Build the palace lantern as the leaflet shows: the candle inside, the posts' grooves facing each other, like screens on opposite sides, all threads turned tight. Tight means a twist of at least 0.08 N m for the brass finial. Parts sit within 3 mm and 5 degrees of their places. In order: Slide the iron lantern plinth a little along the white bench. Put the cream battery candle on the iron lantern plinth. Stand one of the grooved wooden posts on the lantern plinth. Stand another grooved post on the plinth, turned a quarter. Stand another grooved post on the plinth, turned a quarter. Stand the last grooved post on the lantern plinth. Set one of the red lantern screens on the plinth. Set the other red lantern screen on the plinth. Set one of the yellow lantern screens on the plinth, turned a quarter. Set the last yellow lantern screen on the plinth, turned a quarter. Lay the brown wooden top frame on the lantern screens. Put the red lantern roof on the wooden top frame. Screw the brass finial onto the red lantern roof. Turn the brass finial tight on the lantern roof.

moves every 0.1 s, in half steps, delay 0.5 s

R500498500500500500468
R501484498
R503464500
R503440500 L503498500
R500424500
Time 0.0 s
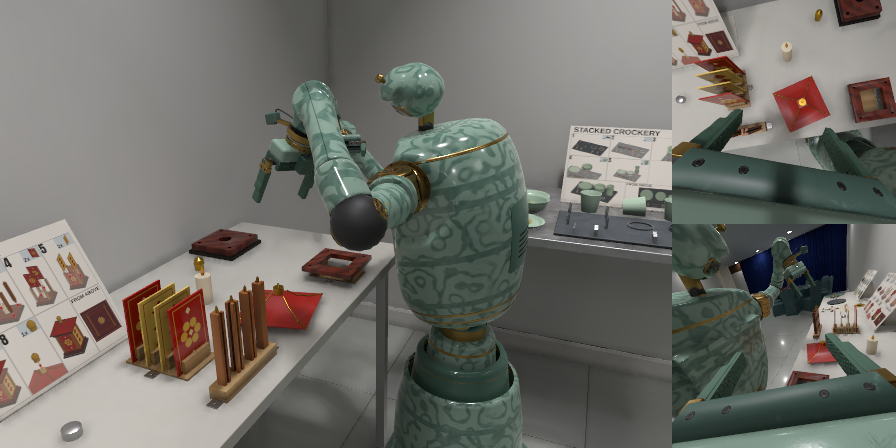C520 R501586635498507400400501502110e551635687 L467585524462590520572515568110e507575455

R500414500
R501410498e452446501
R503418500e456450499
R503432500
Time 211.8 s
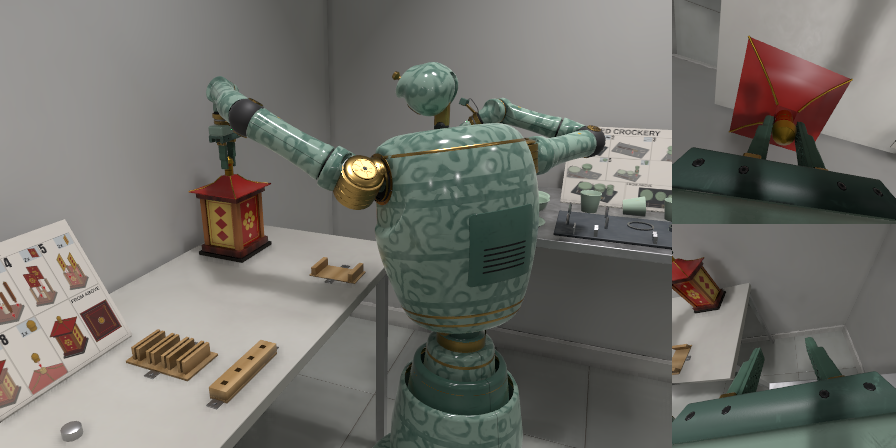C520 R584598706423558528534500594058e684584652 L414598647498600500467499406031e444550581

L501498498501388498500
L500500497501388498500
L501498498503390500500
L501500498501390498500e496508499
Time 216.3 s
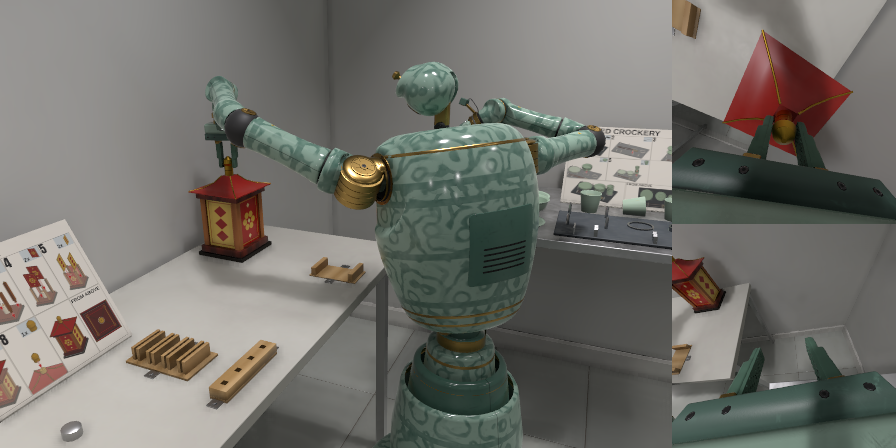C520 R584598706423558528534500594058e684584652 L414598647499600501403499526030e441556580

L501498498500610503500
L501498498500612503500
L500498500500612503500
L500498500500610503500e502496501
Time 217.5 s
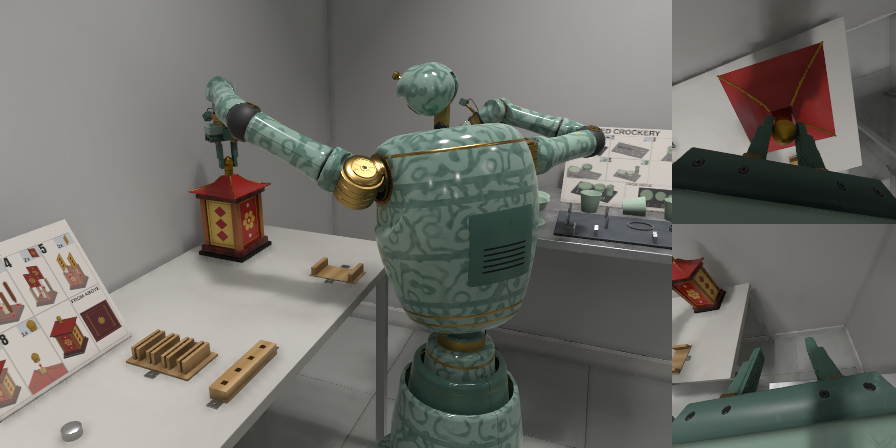C520 R584598706423558528534500594058e684584652 L414598647499600500589500546030e443553580

L500498497499612502500
L500498500499612502500
L500498500500610503500
L500498497500610503500e498500496
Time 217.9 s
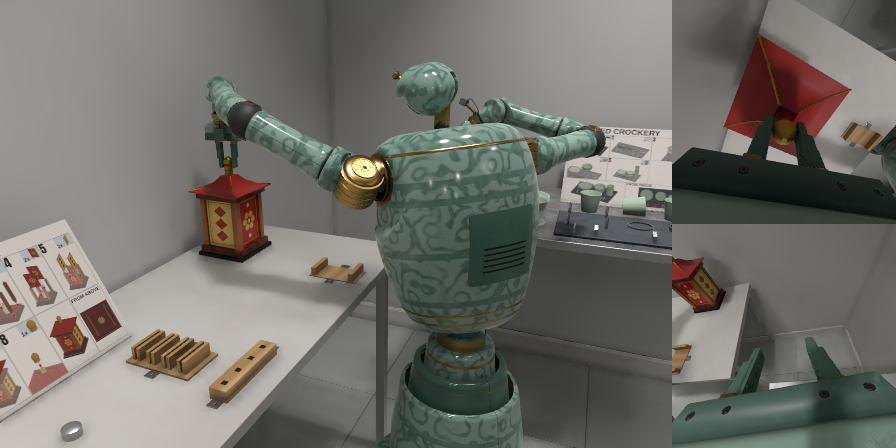C520 R584598706423558528534500594058e685584652 L414598647499600500595501469030e444552581

L500498497500612503500
L501498498499588502500
L503498500500544500500
L500498500500512500500
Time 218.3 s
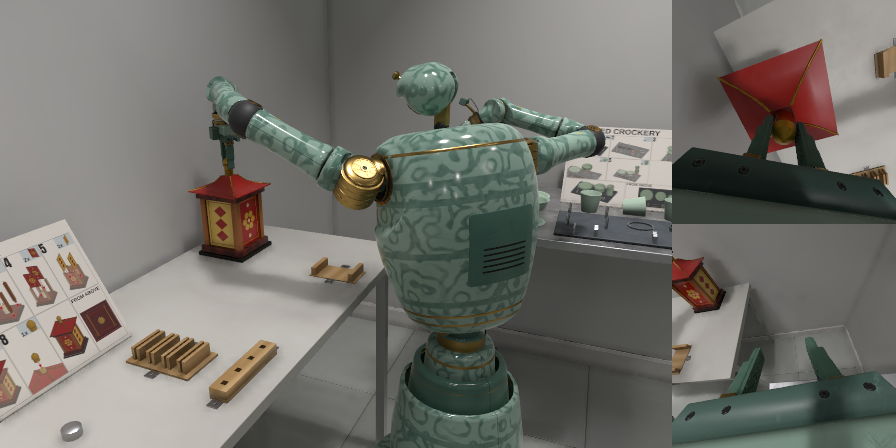C520 R584598706423558528534500594058e684584652 L414598647499600500543500410030e444551581

hold
hold
hold
L501498498500478500510
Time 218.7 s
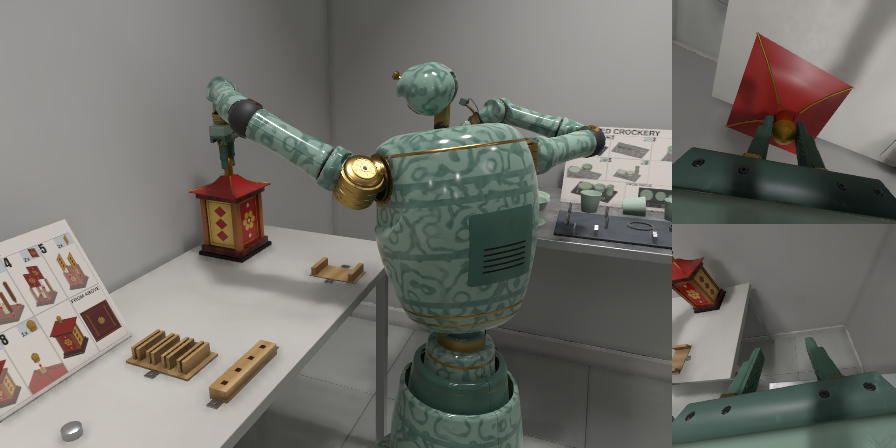C520 R584598706423558528534500594058e684584652 L414598646498600500471499404030e444551581

L501498498500454500500
L501498498501426498500e496506499
L501498498501406498500
L500500497501394498500
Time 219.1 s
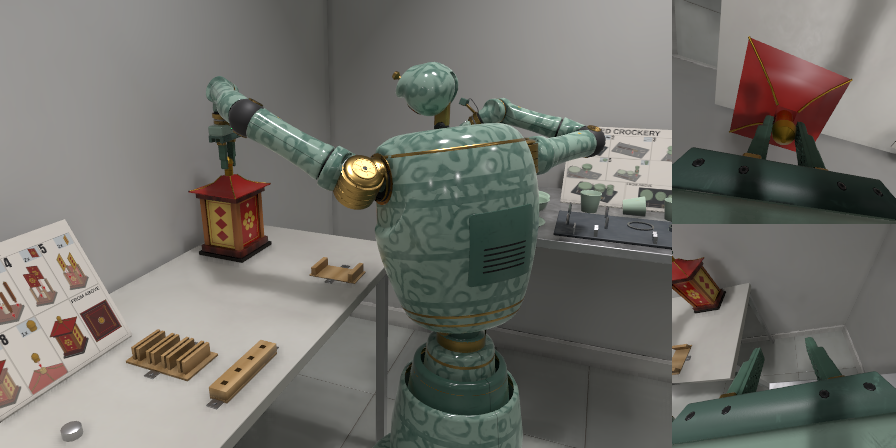C520 R584598706423558528534500594058e684584652 L414598647498600500466499406030e444551581

L500500500501392498500
L500498500501394498500e497506500
L501498498501394498500
L500500497501392498500
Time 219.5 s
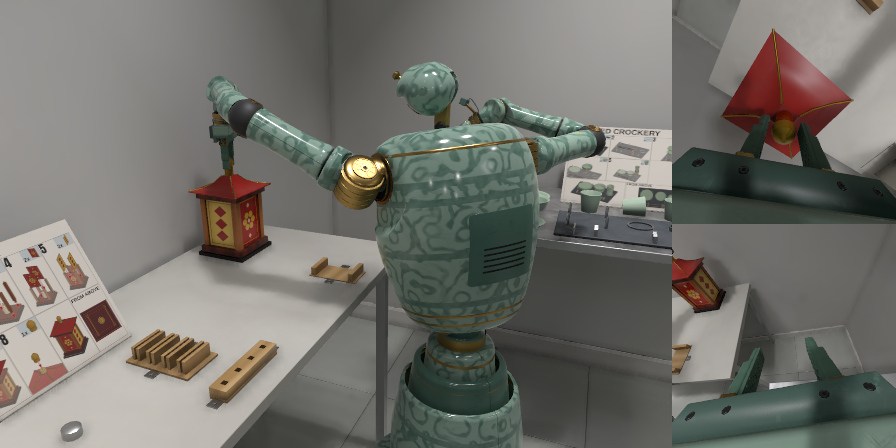C520 R584598706423557528534500594058e684584652 L414598647499600500504500400040e444551581

L501498498501394498500e497504500
L500498500501394498500
L500500500500394500500
L501498498500392500500e497506500
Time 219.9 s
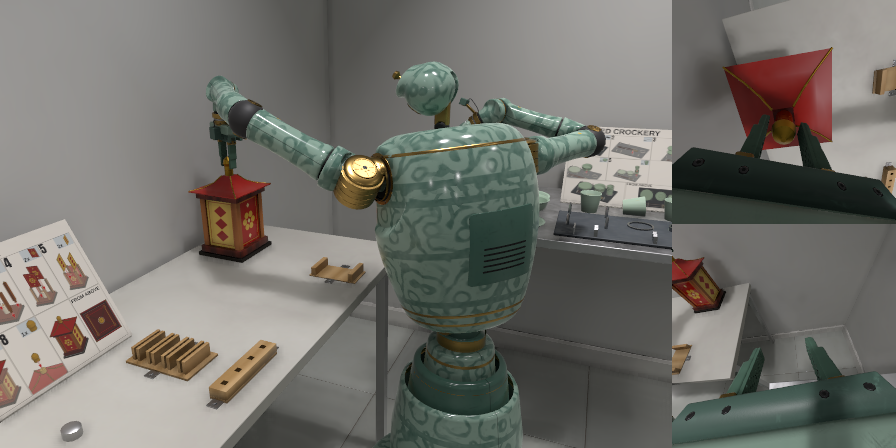C520 R584598706423558528534500594058e685584652 L414598647499600500572501431040e444551581

L501498498501392498500
L501500498501394498500
L500500500501394498500
L501498498501394498500e496504502
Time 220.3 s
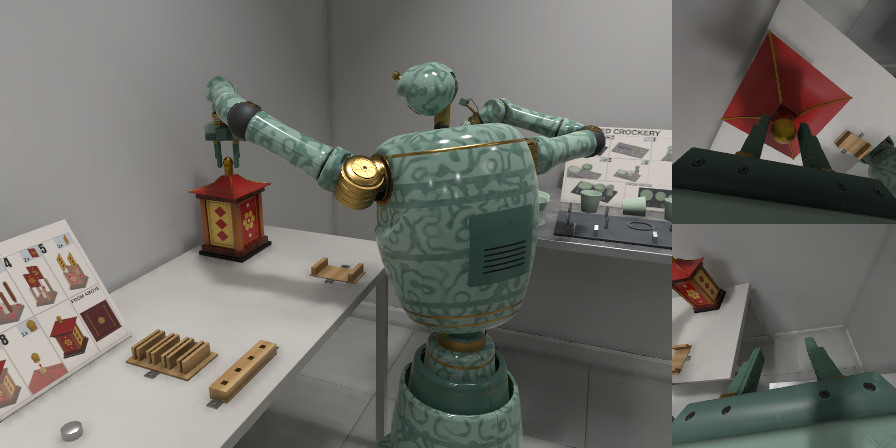C520 R584598706423558528534500594058e684584652 L414598647499600500600501501040e443552581

L501498498501394498500
L500500497501392498500
L500500500501392498500e496508502
L500498500501392498500
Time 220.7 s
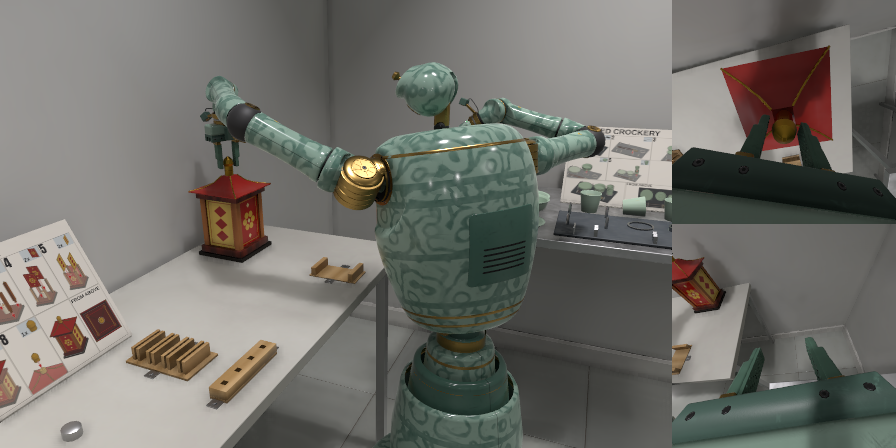C520 R584598706423558528534500594058e684584652 L414598647499600500571501570040e443553581

L501500498501394498500
L500498497500394497500e498508499
L501498498500400497500
L500500500500436500500
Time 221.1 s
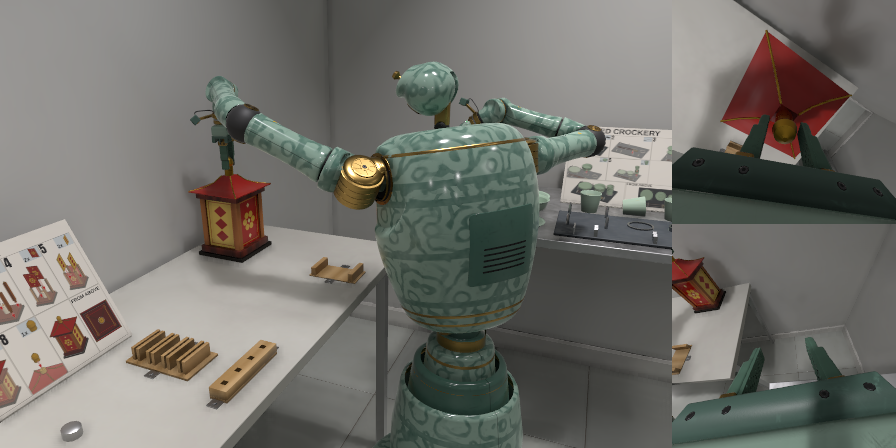C520 R584598706423557528534500594058e685584652 L414598646499600500502500600040e442554580

L500500500500476500500
L501498498500496500500
hold
hold
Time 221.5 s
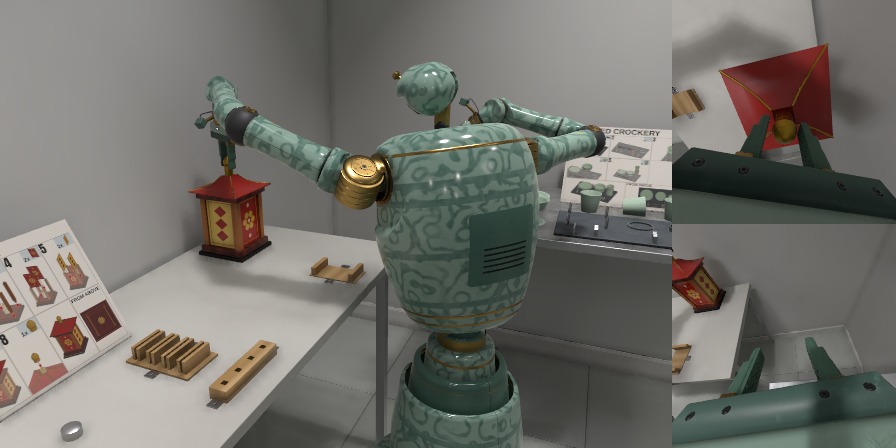C520 R584598706423557528534500594058e684584652 L414598646499600500432499573040e442555580

L501500498500500500487
hold
hold
hold
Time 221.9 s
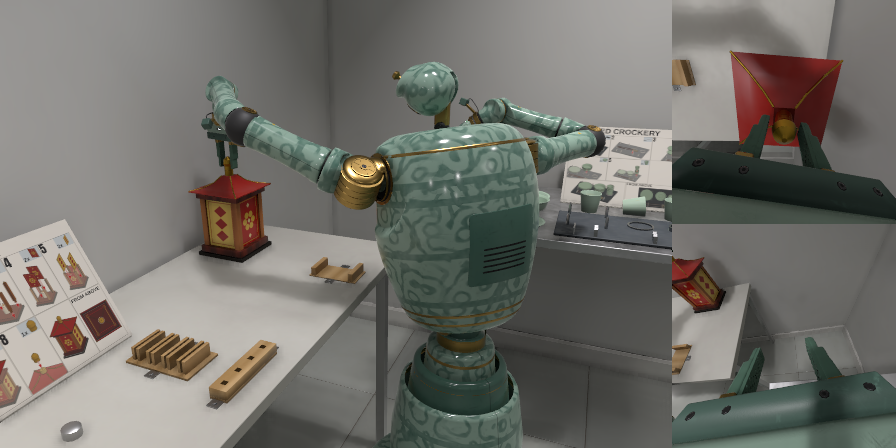C520 R584598706423557528534500594058e684584652 L414598647498600500419499559040e442556580

L500498500500504500500
L500498500500522500496
L501498498500544500500
L501498498499572502500
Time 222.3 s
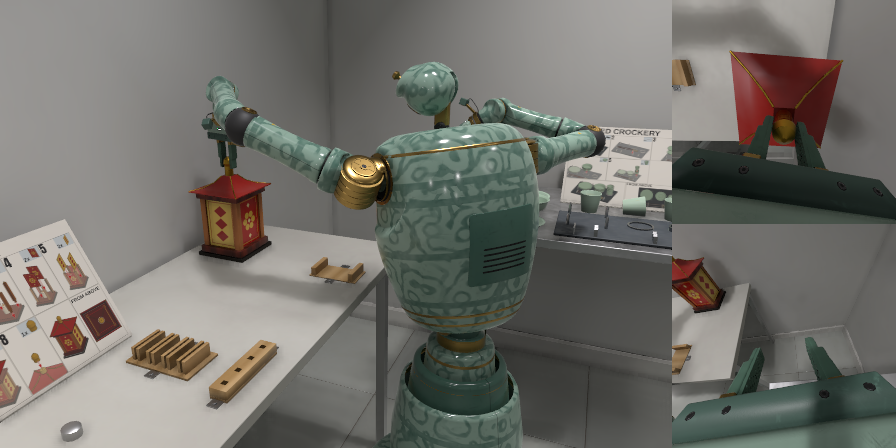C520 R584598706423558528534500594058e684584652 L414598647498600500419499559030e442556580

L501498498499594502500e501500498
L501498498499604502500
L500498497499606502500
L500498500499606502500
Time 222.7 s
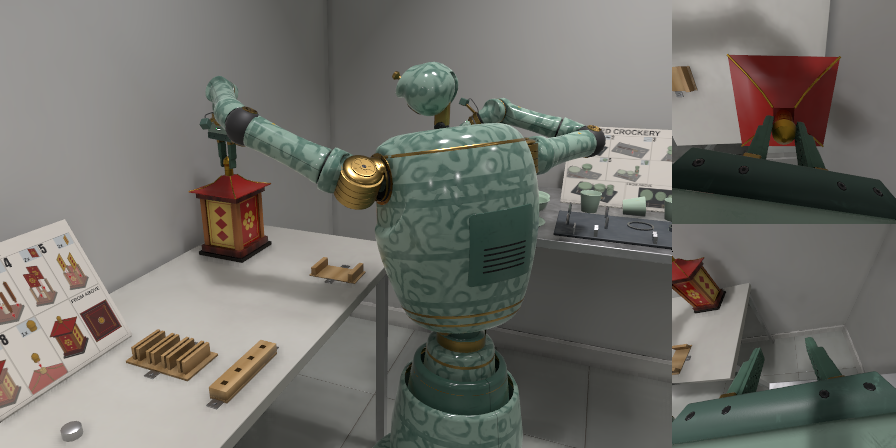C520 R584598706423558528534500594058e684584652 L414598647499600500425499567030e442556581

L501498498499606502500
L501498498499606502500e500500500
L500498497499606502500
L498498499499606502500
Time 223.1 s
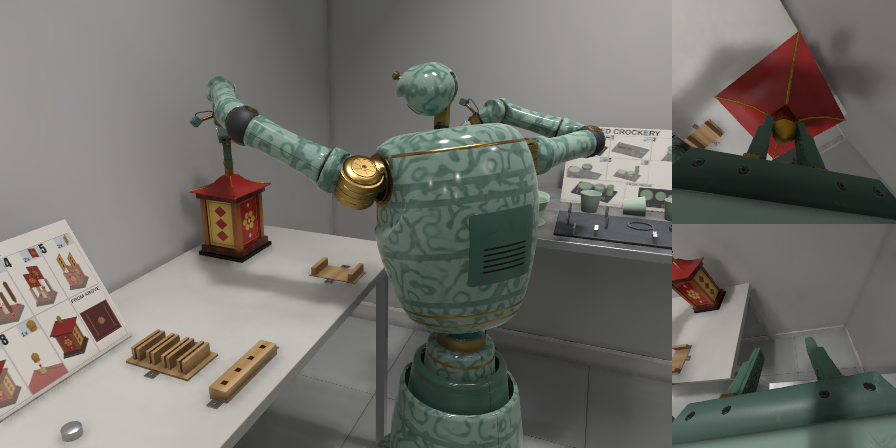C520 R584598706423558528534500594058e684584652 L414598647499600500483500598030e442555581

L500498500499606502500
L501498498500606503500
L501498498499606504500e500498497
L500498497498606503500
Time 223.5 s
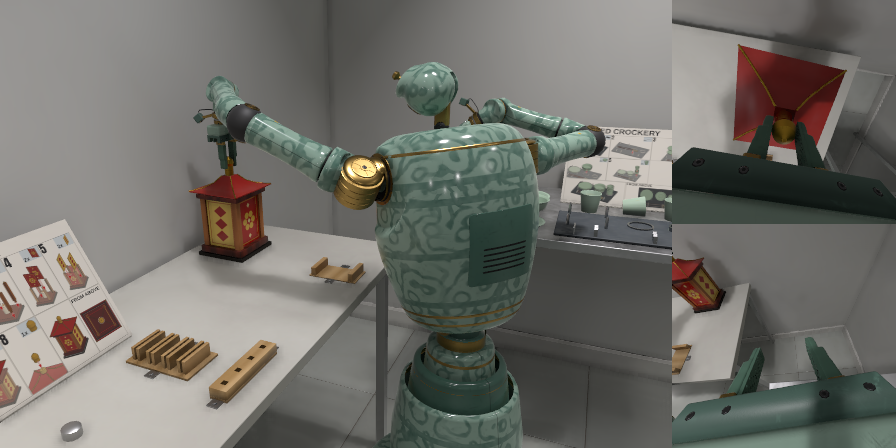C520 R584598706423557528534500594058e684584652 L414598647499600500556501583030e443554581

L500500500499606502500
L500500500499606502500
L498498499500606503500e500500497
L498498499500606503500
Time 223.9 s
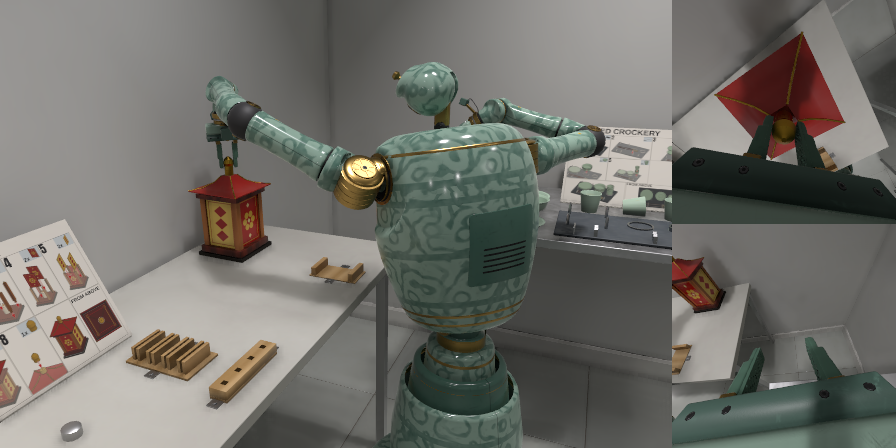C520 R584598706423558528534500594058e684584652 L414598647499600500598501521030e443552581

L501498498500602503500
L500498500500586503500
L500498500499568502500
L500498500500558500500
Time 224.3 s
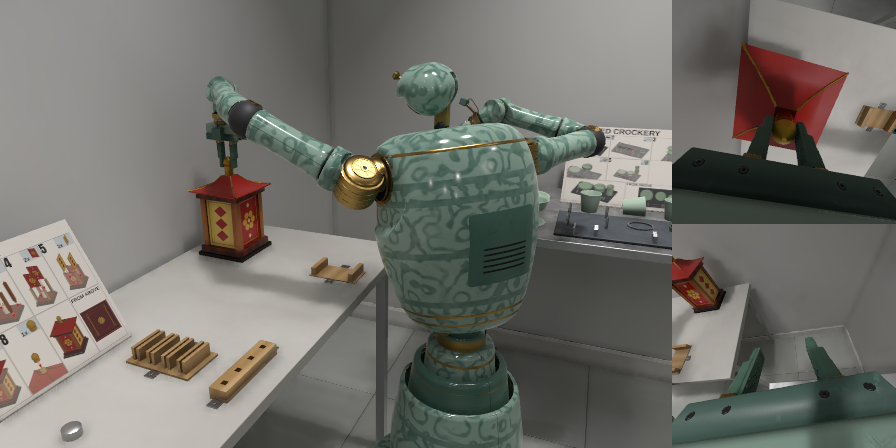C520 R584598706423558528534500594058e684584652 L414598647499600500585501448030e444551581

L501498498500556500500e497504498
L501498498502556501500
L501498498500552503500
L501498498499534502500
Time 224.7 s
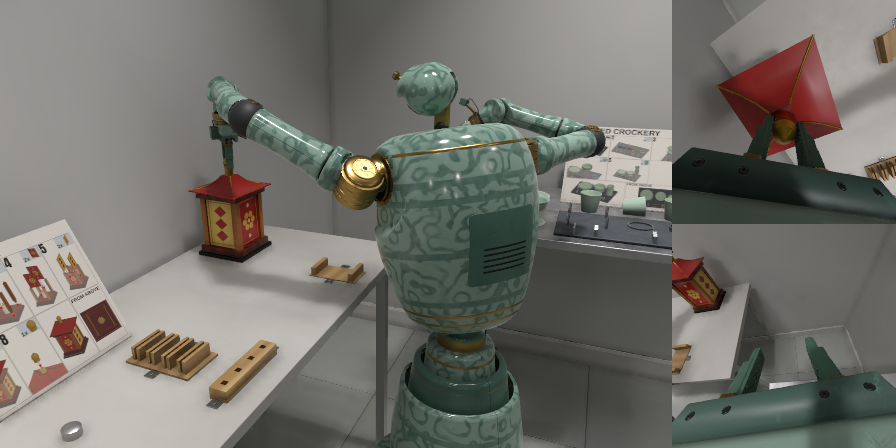C520 R584598706423557528534500594058e684584652 L414598646498600500535501406030e444551580

hold
hold
hold
L501498498500484500510
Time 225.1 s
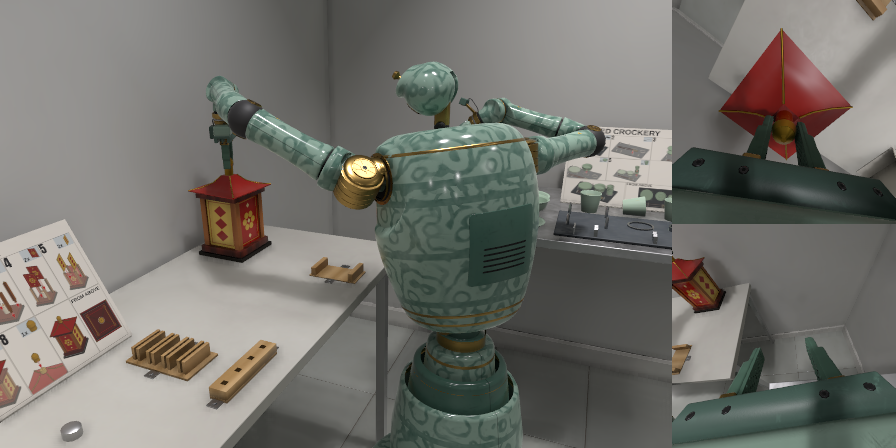C520 R584598706423557528534500594058e685584652 L414598647498600501496501400031e444551580

L501498498501462498500
L500498500501438498500
L498500499501422498500
L500500497500414500500e496508499
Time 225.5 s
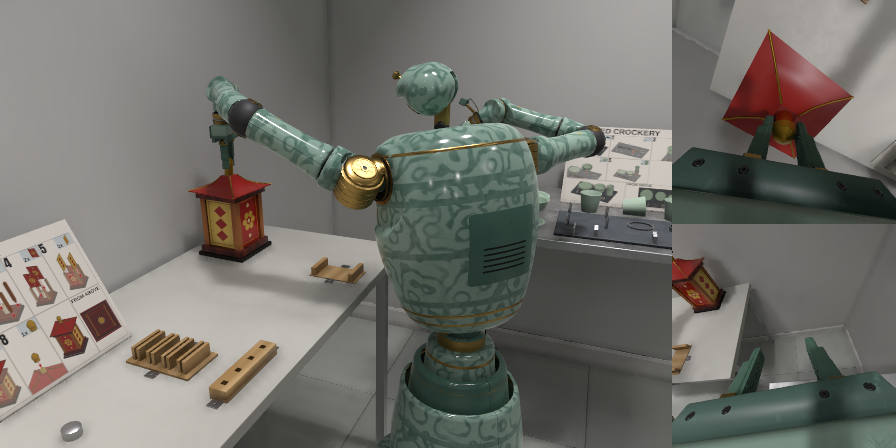C520 R584598706423558528534500594058e684584652 L414598647498600500486500401030e444551580

L500500497500418500500
L501500498501446498500
hold
hold
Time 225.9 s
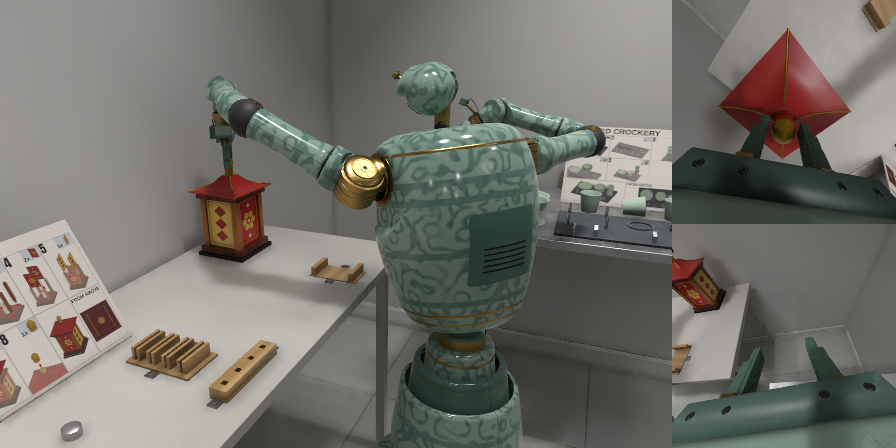C520 R584598706423557528534500594058e685584652 L414598647498600500518501402040e444551581

hold
L500498500500500500487
hold
hold
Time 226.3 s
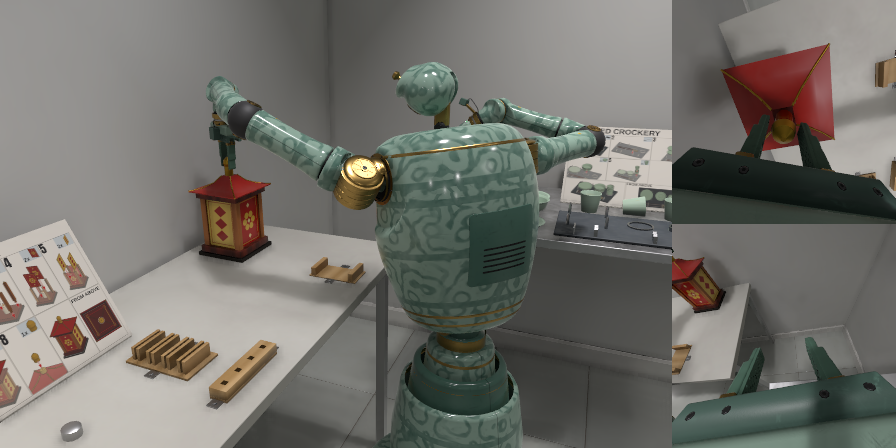C520 R584598706423558528534500594058e684584652 L414598646498600500561501421040e444552580

hold
L501500498500512500500
L501500498500534503496
L501500498500550503500
L501500498500556500505
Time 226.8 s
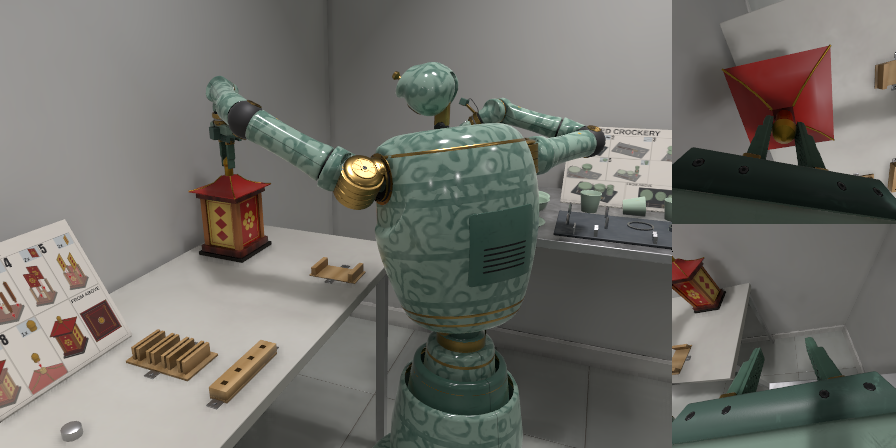C520 R584598706423558528534500594058e684584652 L414598647498600500561501421030e444552581

L498500499498546499500
hold
L500500500500508500500
hold
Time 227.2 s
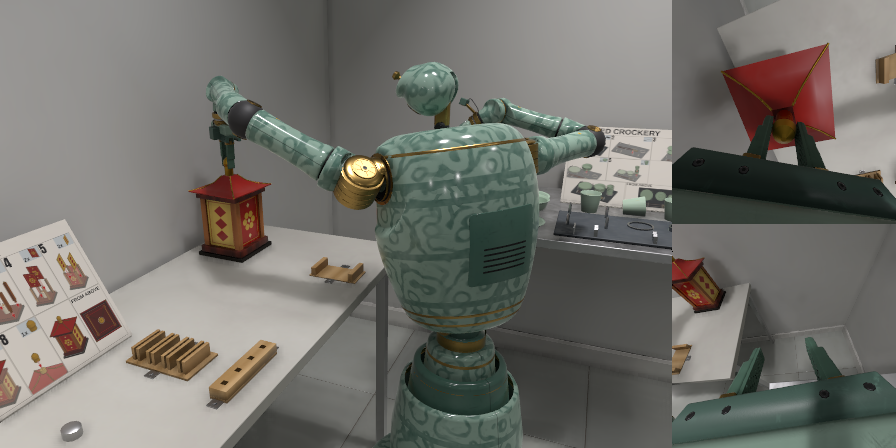C520 R584598706423557528534500594058e684584652 L414598647498600500553501415031e444551580

hold
L501498498500502500528
hold
hold
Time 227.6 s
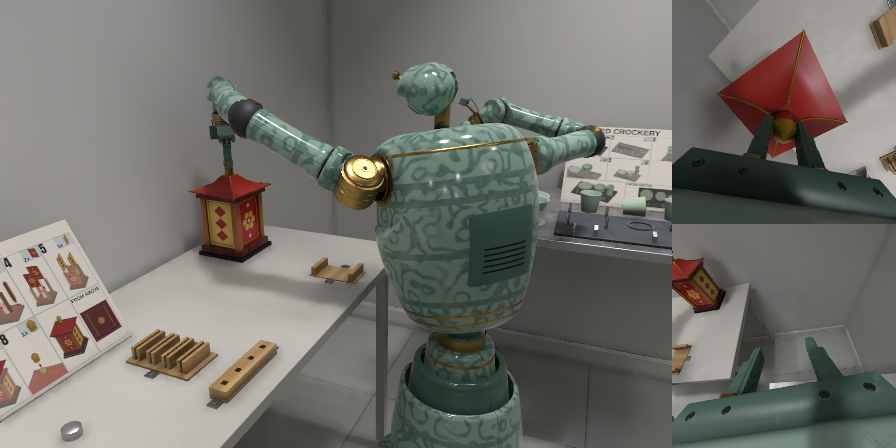C520 R584598706423558528534500594058e684584652 L414598647499600500526501403030e444551581

hold
L501492498
L501476498
L501458498
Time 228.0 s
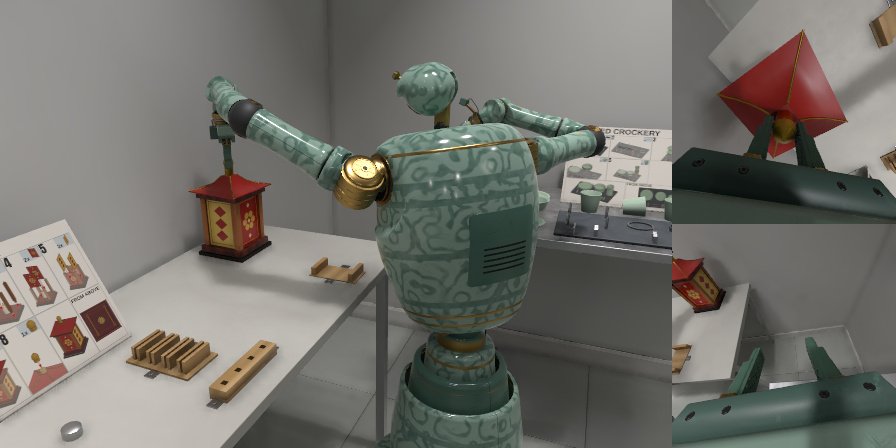C520 R584598706423558528534500594058e684584652 L414598647499600500525501403045e444551581

L504444498
L515444484502502504500e506478482
L533456460505506506500
L547470438508506506500
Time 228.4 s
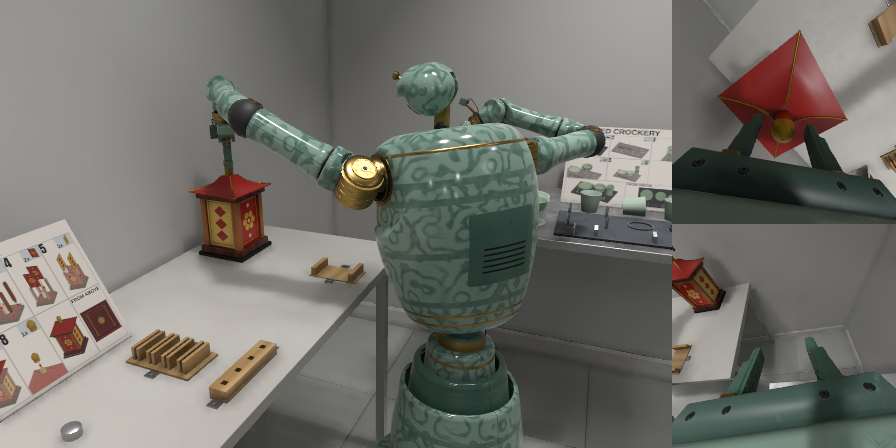C520 R584598706423558528534500594058e684584652 L414597647499600500525501403058e444551580

L553478427509504502500
L554476436504498498500
L551468453496494495500
L547466468490494493500
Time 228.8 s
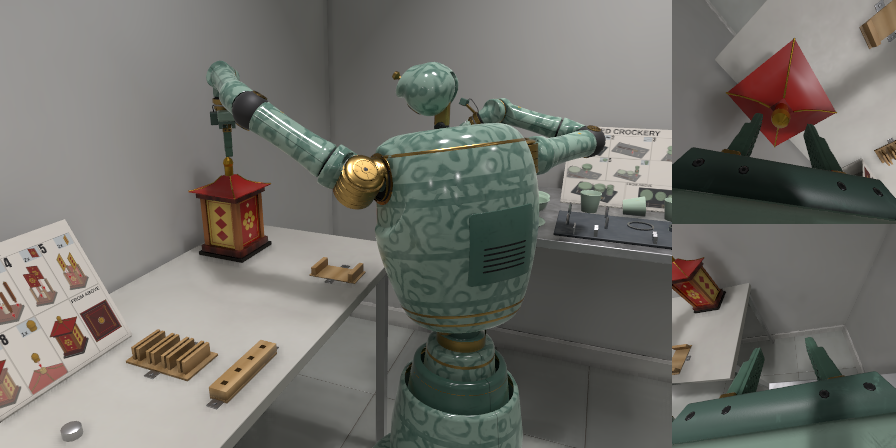C520 R584598706423558528534500594058e684584652 L416587645497600502524502403058e447546580

L543470477489496494500
L531480483491498498500e507490500
Le502498501
hold
